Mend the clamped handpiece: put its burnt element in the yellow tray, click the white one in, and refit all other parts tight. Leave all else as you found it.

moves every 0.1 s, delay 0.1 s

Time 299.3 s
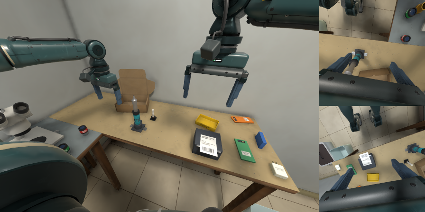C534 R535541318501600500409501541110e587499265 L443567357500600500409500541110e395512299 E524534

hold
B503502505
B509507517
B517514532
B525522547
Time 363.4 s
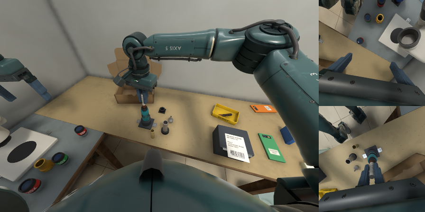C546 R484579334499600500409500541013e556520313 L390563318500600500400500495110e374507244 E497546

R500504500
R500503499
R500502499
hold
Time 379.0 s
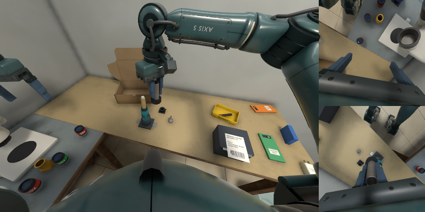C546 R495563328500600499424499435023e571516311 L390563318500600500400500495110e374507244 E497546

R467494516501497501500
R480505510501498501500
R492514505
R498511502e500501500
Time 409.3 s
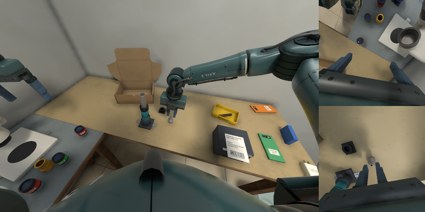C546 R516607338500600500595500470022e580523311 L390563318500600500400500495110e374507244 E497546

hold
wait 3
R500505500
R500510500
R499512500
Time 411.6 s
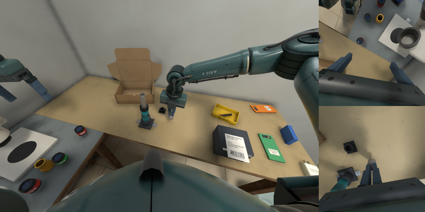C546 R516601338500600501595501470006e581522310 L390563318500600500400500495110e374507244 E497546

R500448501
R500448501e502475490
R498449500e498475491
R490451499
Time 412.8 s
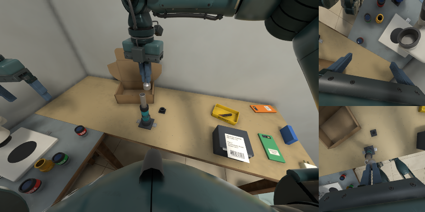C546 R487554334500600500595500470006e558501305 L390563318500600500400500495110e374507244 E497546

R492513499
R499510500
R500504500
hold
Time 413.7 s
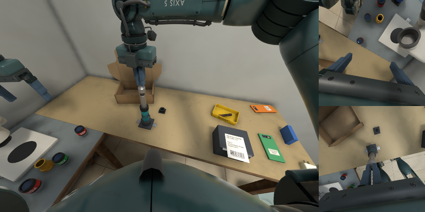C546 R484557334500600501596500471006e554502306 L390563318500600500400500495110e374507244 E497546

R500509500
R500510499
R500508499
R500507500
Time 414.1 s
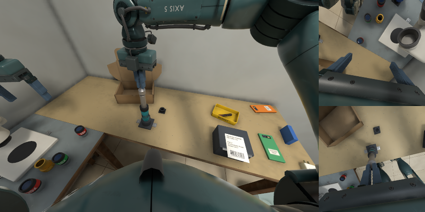C546 R484560334500600501596500471006e554503307 L390563318500600500400500495110e374507244 E497546

R500505500
R500503500
hold
hold
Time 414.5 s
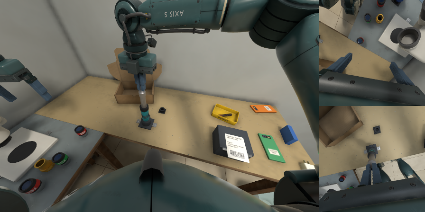C546 R484562334500600501596500470006e554504307 L390563318500600500400500495110e374507244 E497546

R500504500
R500508500
R500511500
R500511500
R500512500
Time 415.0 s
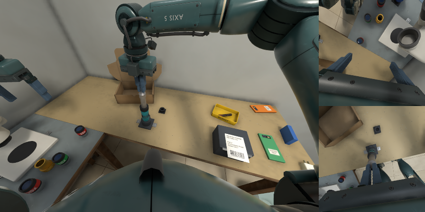C546 R484564334500600501596501470006e554505308 L390563318500600500400500495110e374507244 E497546

R500513500
hold
hold
R500510500
R500507500
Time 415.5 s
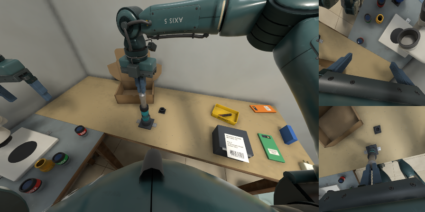C546 R483565334499600501596501470006e554506308 L390563318500600501400500495110e374507245 E497546

R500503500
R500500500499500500516
hold
hold
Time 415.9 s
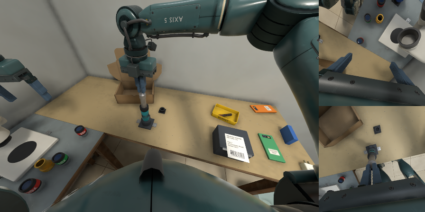C546 R484565334500600500596501470007e554506308 L390563318500600500400500495110e374507244 E497546

R500499500
R500498500500500500528
R500491500
R501483499e499489494
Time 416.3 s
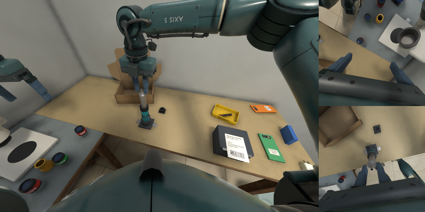C546 R484565334499600500596501470031e554506308 L390563318500600500400500495110e374507244 E497546

R505475496e503485492
R510471492
R521475483
R530483476
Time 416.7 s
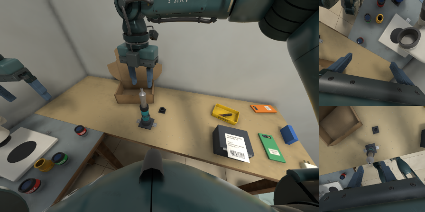C546 R486555332499600500595501470050e556500305 L390563318500600500400500495110e374507244 E497546

R528489479
R519493485
R508497492
hold
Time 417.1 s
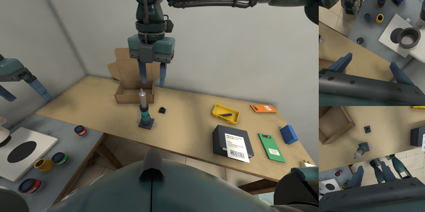C546 R496549324499600500596501470050e569495301 L390562318500600500400500495110e374507244 E497546

hold
hold
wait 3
R501500500
hold
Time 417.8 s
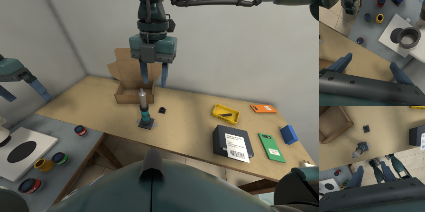C546 R497549323499600500596501470050e569495301 L390563318500600500400500495110e374507244 E497546

hold
hold
hold
hold
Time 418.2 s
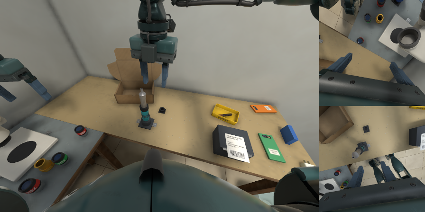C546 R497549323499600500596501470050e569495301 L390563318500600500400500495110e374507244 E497546

hold
hold
hold
hold
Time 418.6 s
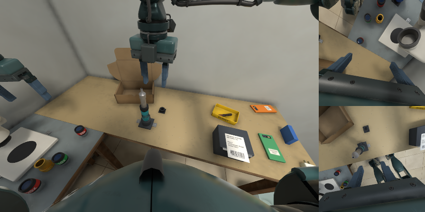C546 R497549323499600500596501470050e569495301 L390563318500600500400500495110e374507244 E497546

done
